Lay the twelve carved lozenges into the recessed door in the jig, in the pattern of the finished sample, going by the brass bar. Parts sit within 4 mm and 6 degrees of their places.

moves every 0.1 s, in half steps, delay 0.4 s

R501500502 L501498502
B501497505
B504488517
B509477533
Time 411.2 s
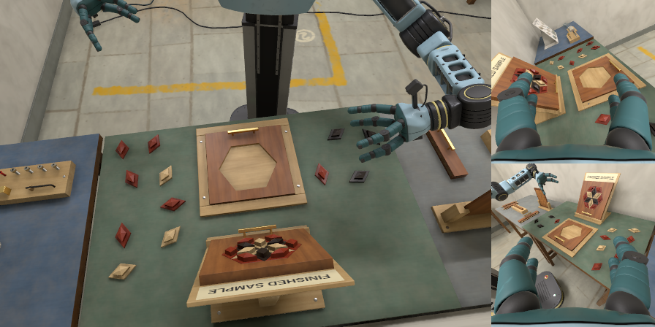C561 R409628427570536438431510428111t519434631i519566631m481566631r481434631e406647517 L559640345406534499511534593112t519566631i519434631m481434631r481566631e614637421

R491502501 L491498501 B513467548
B517459559
B519454566
B519453568
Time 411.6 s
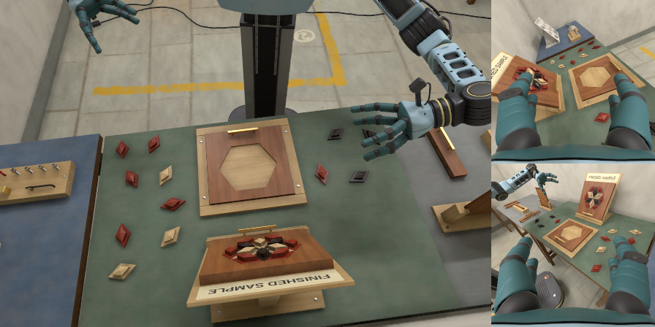C561 R410628423572537441434510426111t519434631i519566631m481566631r481434631e403647514 L562640347406534496508534594112t519566631i519434631m481434631r481566631e613637423

B519455566
B517459560
B513466549
B509476534
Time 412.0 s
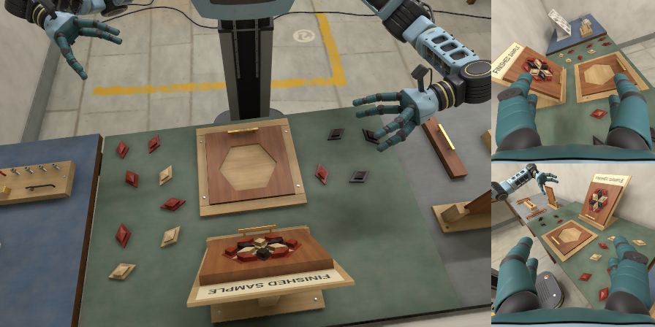C561 R403628400582536455448510415111t519434631i519566631m481566631r481434631e384647490 L566640352408534479491534594112t519566631i519434631m481434631r481566631e606637436

B505488518
hold
hold
hold
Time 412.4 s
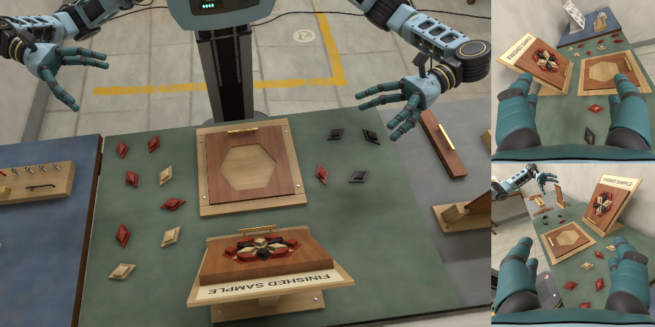C561 R403629378588536469463510407111t519434631i519566631m481566631r481434631e367647462 L571640358413534464476534591112t519566631i519434631m481434631r481566631e596637448

hold
hold
hold
hold
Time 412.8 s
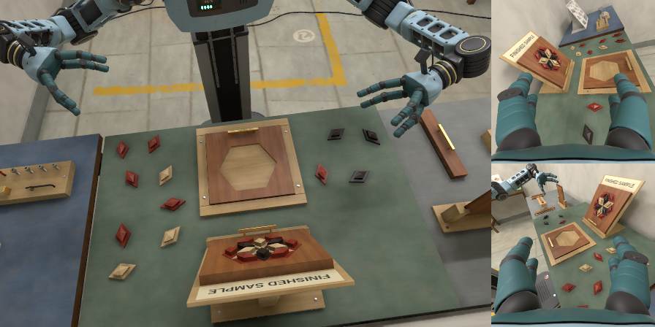C561 R404628376588537471465510407111t519434631i519566631m481566631r481434631e365647457 L573640360414534462474534590112t519566631i519434631m481434631r481566631e594637451

hold
hold
R503496500502502496500
R506490498507504490500
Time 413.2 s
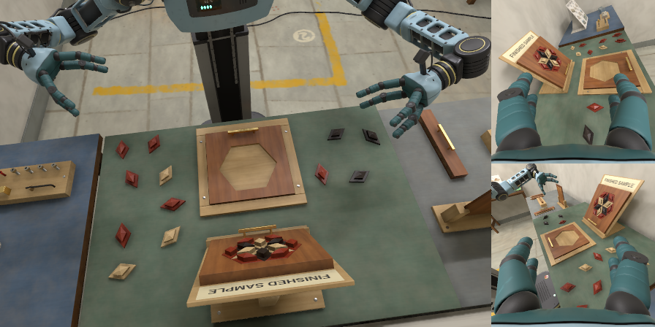C561 R403628376588536471465510407111t519434631i519566631m481566631r481434631e365647457 L572640359414534462474534590112t519566631i519434631m481434631r481566631e594637450

R514480492514510478500
R522468489521514465500e504502505
R530456483532520452500e504504509
R532444479545522435500e505504511
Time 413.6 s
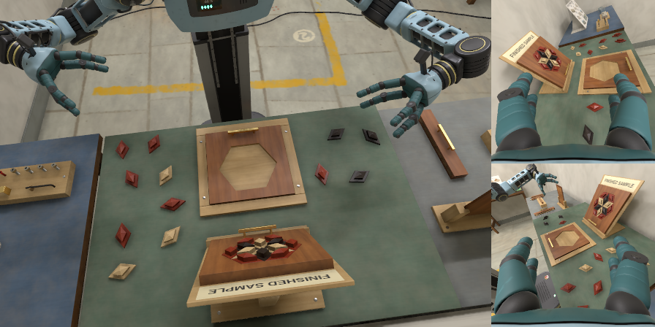C561 R404628376589536470465511407111t519434631i519566631m481566631r481434631e365647457 L573640359414534462474534590112t519566631i519434631m481434631r481566631e594637450

R530432473557524419500e507508512
R524420468570524402500e511510515
R512414462584520387500e513512518
R494412455597516372500e514512519
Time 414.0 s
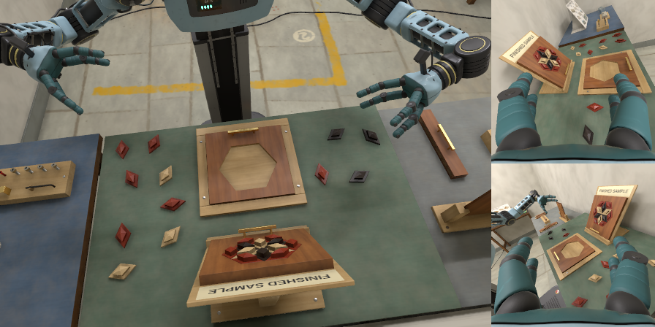C561 R408622373592522467461529413111t519434631i519566631m481566631r481434631e366647458 L573640359414534462474534590112t519566631i519434631m481434631r481566631e594637450

R474420447610508356500
R452436438621500340500
R434462429629490324500
R416496422636482310500
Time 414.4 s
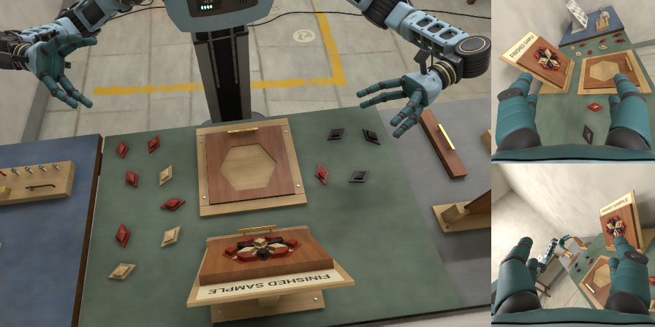C561 R411609368590489458480576438111t519434631i519566631m481566631r481434631e367648460 L573640359414534462474534590112t519566631i519434631m481434631r481566631e594637450

R410540420636476297500
R411592422637474284500
R426642433636476275500
R452690451634482269500e528518529
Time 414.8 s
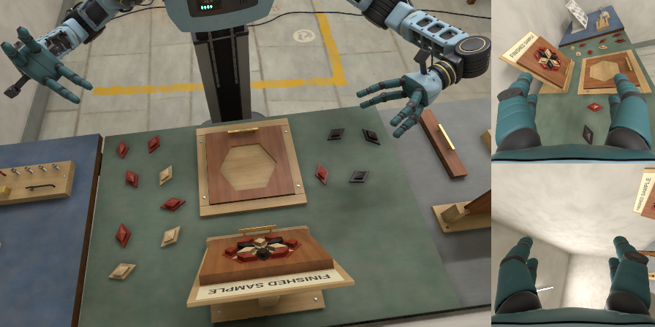C561 R404598357563454437556583496111t519434631i519566631m481566631r481434631e369650463 L573640359414534462474534590112t519566631i519434631m481434631r481566631e594637450

R482716476632492263500e529518526
R499676498614498283500e534528512
R509592513584498323500e539540492
R523510518552488364500e543552471
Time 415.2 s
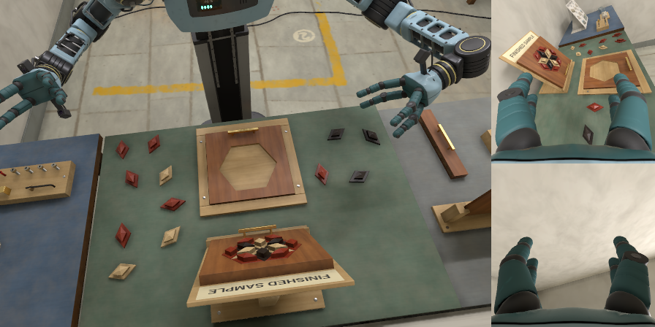C561 R389612344520463409589469532111t519434631i519566631m481566631r481434631e372651467 L573640359414534462474534590112t519566631i519434631m481434631r481566631e594637450

R535462524532476390500e548556460
R530484538535472402500e555554463
R508552556557480412500e559546482
R488620575578490421500e560536504
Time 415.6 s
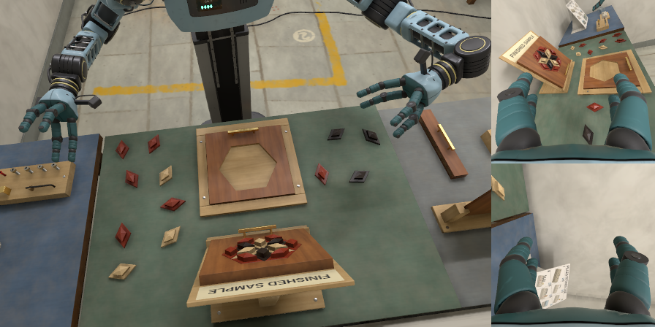C561 R387637342506508401502400492111t519434631i519566631m481566631r481434631e377656470 L573640359414534462474534590112t519566631i519434631m481434631r481566631e594637450

R479656594590496430500e556526516
R483658606590498437500e553520521
R492640612585500443500e546514519
R502618608575500450500e539510516
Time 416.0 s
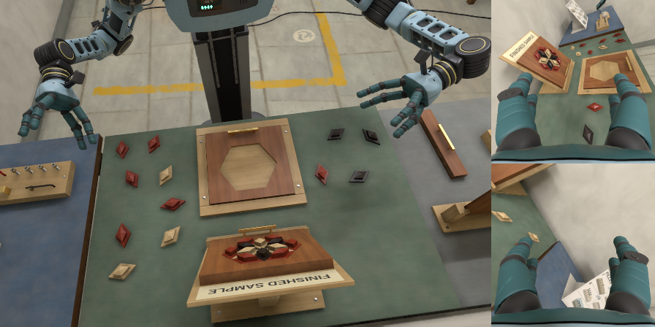C561 R391639348525523406453418467111t519434631i519566631m481566631r481434631e386664465 L573640359414534462474534590112t519566631i519434631m481434631r481566631e594637450

R507594599565498457500e532508514
R508572586554498466500e524506510
R508552569543498474500e518504507
R504534549530498483500e511502505
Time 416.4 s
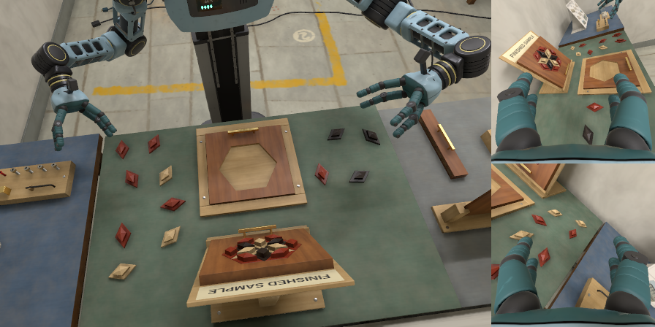C561 R390663365540551424431462438111t519434631i519566631m481566631r481434631e395668469 L573640359414534462474534590112t519566631i519434631m481434631r481566631e594637450

R502520530517498490500
hold
hold
hold
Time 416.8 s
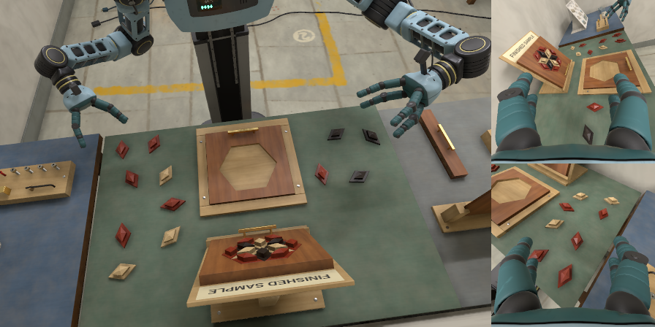C561 R392674378552561440427494431111t519434631i519566631m481566631r481434631e401669471 L573640359414534462474534590112t519566631i519434631m481434631r481566631e594637450

hold
hold
hold
R497500502
